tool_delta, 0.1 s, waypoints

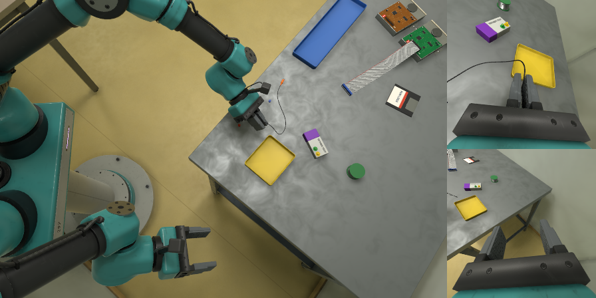R -35 672 -39, 91 41 6, 20 -31 -93, 63. L 120 834 317, 62 45 -64, -61 -22 -76, 7. Camera 893, 1 96 28, 100 -1 0

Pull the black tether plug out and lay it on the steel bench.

R503478514506495496497 L501500498497501490493
